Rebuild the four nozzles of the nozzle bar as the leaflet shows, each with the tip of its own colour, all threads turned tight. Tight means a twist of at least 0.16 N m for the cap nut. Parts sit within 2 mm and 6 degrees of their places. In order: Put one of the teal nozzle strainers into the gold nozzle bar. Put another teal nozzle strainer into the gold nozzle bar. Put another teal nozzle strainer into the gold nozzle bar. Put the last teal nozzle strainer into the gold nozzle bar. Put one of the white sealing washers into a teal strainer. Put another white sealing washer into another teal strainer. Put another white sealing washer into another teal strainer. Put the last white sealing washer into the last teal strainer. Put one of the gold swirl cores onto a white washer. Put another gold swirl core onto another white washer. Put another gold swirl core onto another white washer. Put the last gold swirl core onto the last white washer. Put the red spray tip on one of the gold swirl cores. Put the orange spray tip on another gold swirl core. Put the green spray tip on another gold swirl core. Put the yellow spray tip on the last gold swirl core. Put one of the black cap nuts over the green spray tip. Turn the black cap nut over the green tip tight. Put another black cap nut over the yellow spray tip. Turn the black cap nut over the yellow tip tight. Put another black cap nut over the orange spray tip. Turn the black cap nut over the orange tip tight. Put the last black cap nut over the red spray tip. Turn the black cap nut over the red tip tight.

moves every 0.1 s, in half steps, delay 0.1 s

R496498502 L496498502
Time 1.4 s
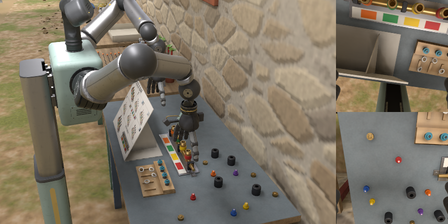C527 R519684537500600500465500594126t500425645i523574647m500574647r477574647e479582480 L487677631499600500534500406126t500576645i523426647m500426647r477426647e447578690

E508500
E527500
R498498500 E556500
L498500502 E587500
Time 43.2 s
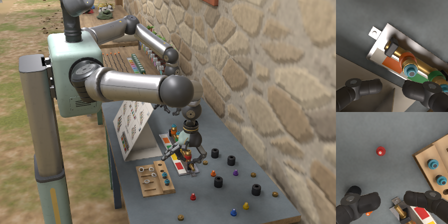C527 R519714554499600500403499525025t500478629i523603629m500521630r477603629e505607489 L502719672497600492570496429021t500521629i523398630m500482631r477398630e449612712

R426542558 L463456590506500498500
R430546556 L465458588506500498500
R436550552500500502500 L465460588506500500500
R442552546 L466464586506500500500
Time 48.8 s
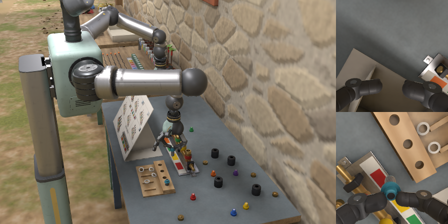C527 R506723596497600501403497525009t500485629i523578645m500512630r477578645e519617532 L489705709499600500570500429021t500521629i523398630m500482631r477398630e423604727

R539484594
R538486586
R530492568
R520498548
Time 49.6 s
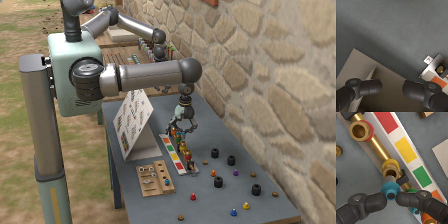C527 R518721624497600501403497525009t500485629i523578645m500512630r477578645e517617557 L488705709499600500570500429021t500521629i523398630m500482631r477398630e423604727

hold
hold
R498504498498502502500
R498510500
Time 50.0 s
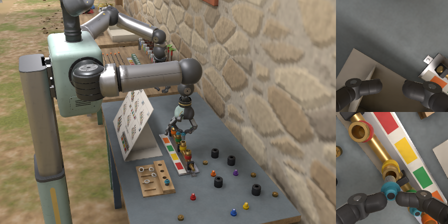C527 R518721624497600501403497525009t500485629i523578645m500512630r477578645e517618557 L488705709499600500570500429021t500521629i523398630m500482631r477398630e423604727

R498516500496500502500
R498518500e496508520
R498520498e496506514
R498522498
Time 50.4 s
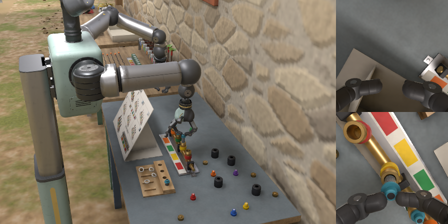C527 R518725625495600498403496525009t500485629i523578645m500512630r477578645e516620560 L488705709499600500570500429021t500521629i523398630m500482631r477398630e423604727

R498526496
R498528496
R498520498
R500510500t500503499m500494497
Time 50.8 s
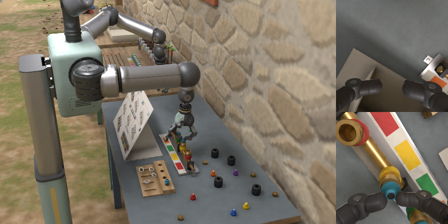C527 R518731624495600498403496525008t500485629i523578645m500511630r477578645e516622561 L488705709500600500570500429021t500521629i523398630m500482631r477398630e423604727

R500504500i500502499m500495497r500502499
Rm500494497
Ri500501500m500493496r500501500
R498502496t500504499m500492496
R500498498t500505498i500499501m500491495r500499501
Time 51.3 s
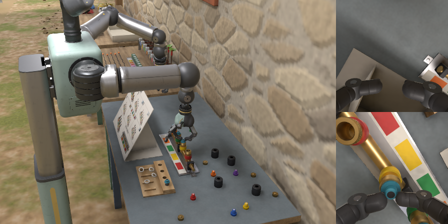C527 R518731625495600498403496525009t500485629i523580644m500512630r477580644e516623561 L488705709500600500570500429021t500521629i523398630m500482631r477398630e423604727

hold
hold
Ri500499500r500499500
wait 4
Rt500504498
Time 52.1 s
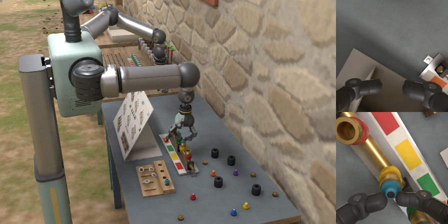C527 R518731625495600498403496525008t500486629i523578645m500512630r477578645e516623561 L488705709499600500570500429021t500521629i523398630m500482631r477398630e423604727

Rt500502499m500496498
Rt500499500m500499500
Rm500501500
hold
Rt500498500m500502500
Rt500497500i500506497m500504500r500506497
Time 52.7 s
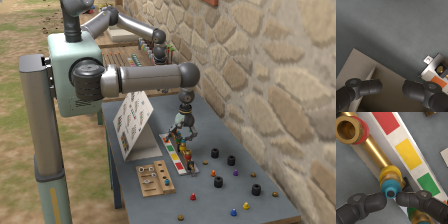C527 R518731625495600498403496526009t500485629i523578645m500512630r477578645e516623561 L488705709499600500570500429021t500521629i523398630m500482631r477398630e423604727

Rt500495500i500515492m500506500r500515492
Ri500517491r500517491
Ri500513492r500513492
Ri500511491r500511491
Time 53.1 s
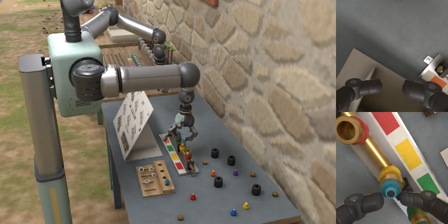C527 R518731625495600498403496525018t500481629i523590639m500517630r477590639e516623561 L488705709499600500570500429021t500521629i523398630m500482631r477398630e423604727

Ri500508493r500508493
Rt500501500
R498492496t500498500m500502500
R496484496i500502499r500502499
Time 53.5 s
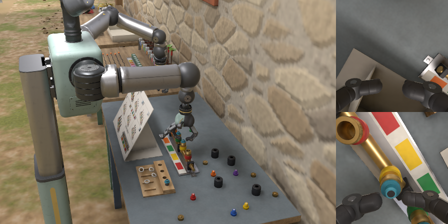C527 R518731625495600498403496526021t500480629i523601630m500518630r477601630e516623561 L488705709499600500570500429021t500521629i523398630m500482631r477398630e423604727

R494478486
R492476474
R484480452
R476490426
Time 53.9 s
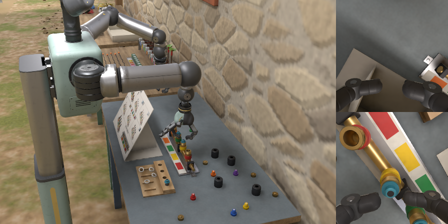C527 R517727622495600498403496526024t500478629i523603629m500520630r477603629e517621558 L488705709499600500570500429021t500521629i523398630m500482631r477398630e423604727

R473500406502500500500
R469506398
R467512396
R467516398e500502414
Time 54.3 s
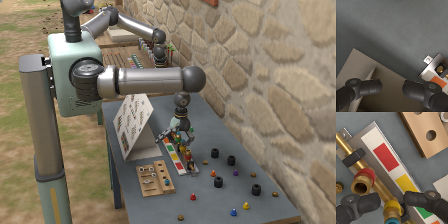C527 R511727604496600499403496526024t500478629i523603629m500520630r477603629e520620540 L488705709499600500570500429021t500521629i523398630m500482631r477398630e423604727

R467516398502500500500e493502410
R469516400e489504410
R469518400
R469520402500500500500
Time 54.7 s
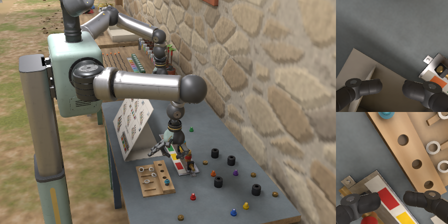C527 R504731582496600501403496526024t500478629i523603629m500520630r477603629e518620519 L489705709500600500570500429021t500521629i523398630m500482631r477398630e423604727

R472522416
R478522436
R486518460
R492514480500500500500
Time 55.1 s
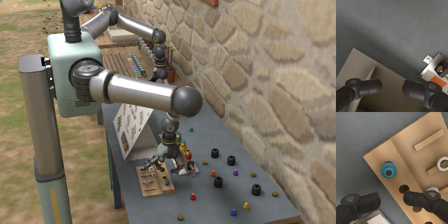C527 R499735564496600501403496526024t500478629i523603629m500520630r477603629e513623502 L488705708499600500570500429021t500521629i523398630m500482631r477398630e423604727

R496508492
hold
hold
R498500500
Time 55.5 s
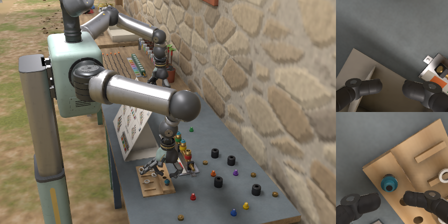C527 R498738561496600501403496526024t500478629i523603629m500520630r477603629e512625500 L489705709499600500570500429021t500521629i523398630m500482631r477398630e423604727

R500508500
R500518500500500498500
R500522500
R500524500
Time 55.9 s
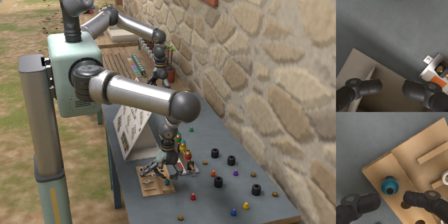C527 R498740561497600500403497526024t500478629i523603629m500520630r477603629e512626501 L488705709499600500570500429021t500521629i523398630m500482631r477398630e423604727

R500518498e496524498
R500510498e494522490
hold
hold
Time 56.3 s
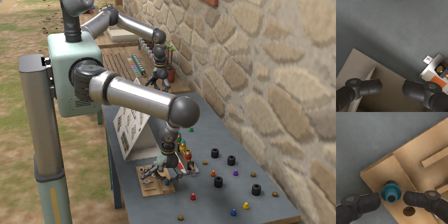C527 R498744561497600500403497526024t500478629i523603629m500520630r477603629e511630500 L489705709499600500570500429021t500521629i523398630m500482631r477398630e423604727

hold
Rt500504500m500497500
Rt500506500m500495500
hold
Rm500495500
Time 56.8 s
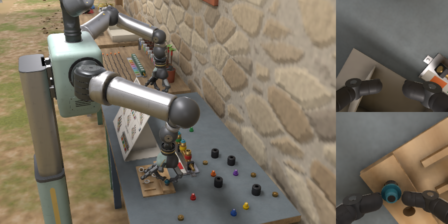C527 R498744561497600501403497526018t500482629i523603629m500517631r477603629e511631500 L489705709499600500570500429021t500521629i523398630m500482631r477398630e423604727

Rt500503500m500495500
Rm500495500
Rt500498500m500498500
Rt500500499m500498498
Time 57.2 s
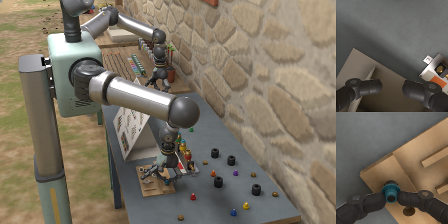C527 R498744561497600501403497526011t500484629i523603629m500513631r477603629e511631500 L488705709499600500570500429021t500521629i523398630m500482631r477398630e423604727

Rt500502498i500497503m500495497r500497503
Rt500505497i500493506m500493496r500493506
Ri500492506m500494497r500492506
Rt500505498i500493506m500493497r500493506
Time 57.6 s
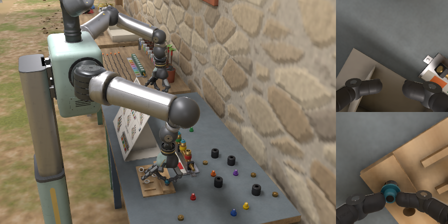C527 R498744561497600501403497526010t500484628i523599633m500511630r477599633e511631500 L489705709499600500570500429021t500521629i523398630m500482631r477398630e423604727

Ri500494505r500494505
Ri500493504r500493504
Rt500505498
R498494500i500497502r500497502
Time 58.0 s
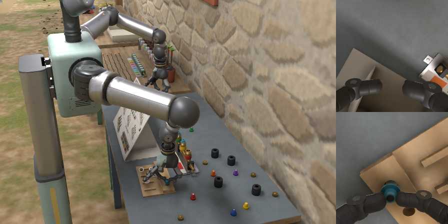C527 R498744561497600501403497526009t500485628i523590639m500511630r477590639e511631500 L488705709499600500570500429021t500521629i523398630m500482631r477398630e423604727

R498484498
R500470500
R502458506
R512452522
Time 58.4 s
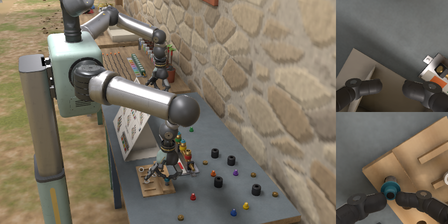C527 R499739561497600501403497526009t500485628i523586642m500511630r477586642e511629499 L489705709499600500570500429021t500521629i523398630m500482631r477398630e423604727

R522454542
R536456564
R544458578
R547460586e524472578
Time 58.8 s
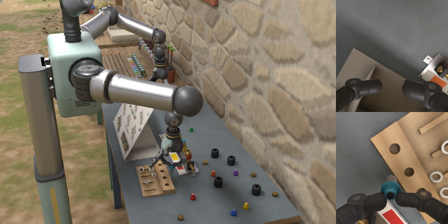C527 R505729572497600501403497526009t500485628i523587642m500511630r477587642e514624506 L488705708499600500570500429021t500521629i523398630m500482631r477398630e423604727

R547464588e522472584
R548468586
R546470586
R540478576502500498500
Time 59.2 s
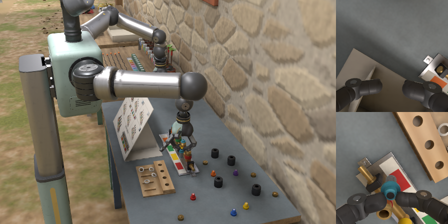C527 R516722592497600501403497525009t500485628i523587642m500511630r477587642e519618523 L489705709499600500570500429021t500521629i523398630m500482631r477398630e423604727

R534488560
R522496538
R512502520
R504506506
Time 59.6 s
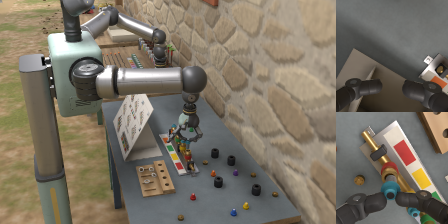C527 R523720604497600501403497525009t500485628i523587642m500511630r477587642e520617536 L488705709499600500570500429021t500521629i523398630m500482631r477398630e423604727

hold
hold
hold
hold
R498500500498500500500
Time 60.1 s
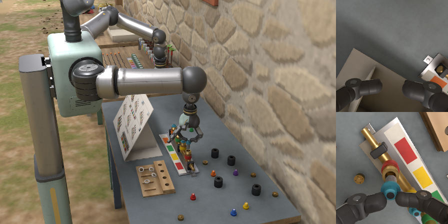C527 R523721604497600501403497525009t500485628i523587642m500511630r477587642e520618537 L488705709500600500570500429021t500521629i523398630m500482631r477398630e423604727

R498504500496500498500
R498508502494500496500
R498510502492500496500
R500514500494500498500
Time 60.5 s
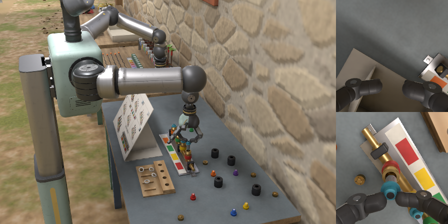C527 R523722605499600498403500525009t500485628i523587642m500511630r477587642e520618540 L488705709499600500570500429021t500521629i523398630m500482631r477398630e423604727

R500516500
R498522498
R498528496
R498528498
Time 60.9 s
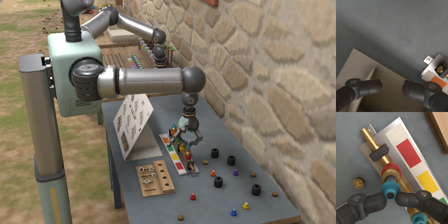C527 R523727605499600495403501525009t500485628i523587642m500511630r477587642e519621543 L488705709499600500570500429021t500521629i523398630m500482631r477398630e423604727

R498522498
R498516498
R498508498
hold
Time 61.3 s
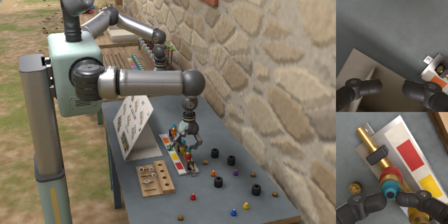C527 R523732605499600495403501525009t500485628i523587642m500511630r477587642e519624544 L488705709499600500570500429021t500521629i523398630m500482631r477398630e423604727

hold
Rt500503499i500501499m500496498r500501499
Rt500501500i500501500m500499500r500501500
Rt500499500m500501500
hold
Rt500498500m500502500
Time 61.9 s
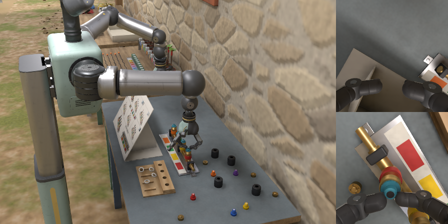C527 R523732605500600496403501525009t500485628i523586642m500511630r477586642e519624544 L488705709499600500570500429021t500521629i523398630m500482631r477398630e423604727

Rt500498500m500503500
Rt500495500m500505500
Rt500496500i500508495m500505500r500508495
Ri500511492r500511492
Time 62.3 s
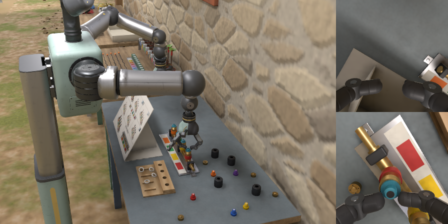C527 R523732605499600496403501525016t500482628i523587641m500515630r477587641e519624544 L488705709499600500570500429021t500521629i523398630m500482631r477398630e423604727

hold
Ri500508493r500508493
Ri500506495r500506495
R500492496t500497501i500505496m500503501r500505496
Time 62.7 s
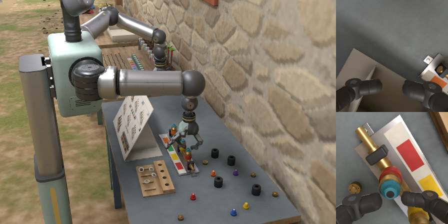C527 R523732605499600496403501525020t500480628i523598633m500518630r477598633e519624544 L488705709499600500570500429021t500521629i523398630m500482631r477398630e423604727

R498482496t500494501m500507501
R492474492502506500500t500491501i500501499m500510500r500501499
R484468482504514500500t500489501m500512500e502480472
R474472468506524500500t500488504m500512504
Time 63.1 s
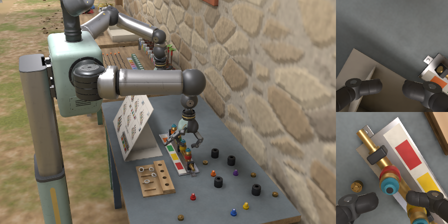C527 R522728605499600497404500529033t500474629i523602630m500525631r477602630e519623543 L488705709499600500570500429021t500521629i523398630m500482631r477398630e423604727

R464482456510534500500t500487508i500502498m500512508r500502498
R460490452512538502500t500487512m500510511
R460498454510540502500t500487513m500508511
R460502462510538502500t500491509m500508509
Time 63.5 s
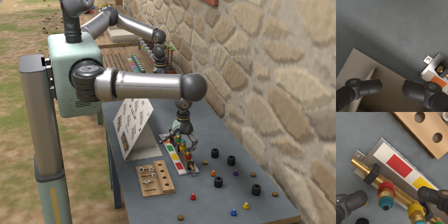C527 R515724596499600504415497552062t500460638i523600631m500539640r477600631e519621528 L488705709500600500570500429021t500521629i523398630m500482631r477398630e422604727

R460504470510536504500m500505505
R462504476510534506500i500503497
R462506482508532506500
R460510488508534504500
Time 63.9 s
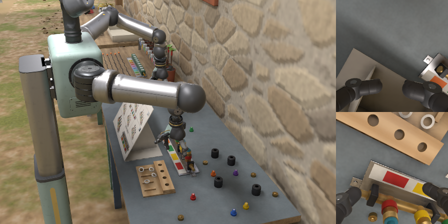C527 R507725590498599512432490573076t500452645i523600631m500545646r477600631e517625516 L488705709499600500570500429021t500521629i523398630m500482631r477398630e422604727

R456512492510534506500
R456514496510534506500e490522476
R452516500510536508500e492518484
R446520504510540510500e492528482
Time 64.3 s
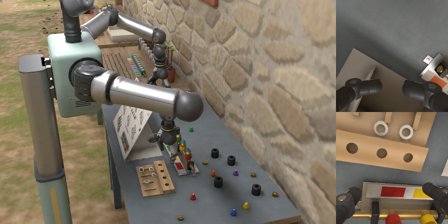C527 R497728589498598519454482587075t500453645i523600631m500545646r477601631e515630509 L489705709499600500570500429021t500521629i523398630m500482631r477398630e423604727

R444524508512542510500e488540484
R446528510510536510500e490540490
R454530508508528508500
R466526506506520506500
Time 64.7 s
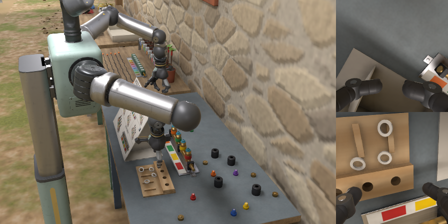C527 R486734591497596527482473595075t500453645i523600631m500545646r477601631e513637507 L488705709499600500570500429021t500521629i523398630m500482631r477398630e423604727

R482520502504512504500
R494512500502506502500
hold
hold
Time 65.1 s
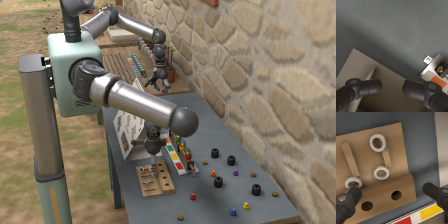C527 R483738592497596529491471595075t500453645i523600631m500545646r477601631e511642506 L489705709499600500570500429021t500521629i523398630m500482631r477398630e423604727

R498498498
hold
R500502498
R500510498502500498500
R500518496
R500520496
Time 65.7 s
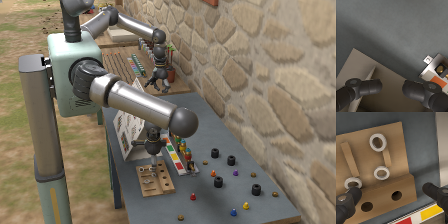C527 R483739592497595530491470595075t500453645i523600631m500545646r477601631e511643505 L488705709499600500570500429021t500521629i523398630m500482631r477398630e423604727

R498518498
R498512498
R500506498
R500506498
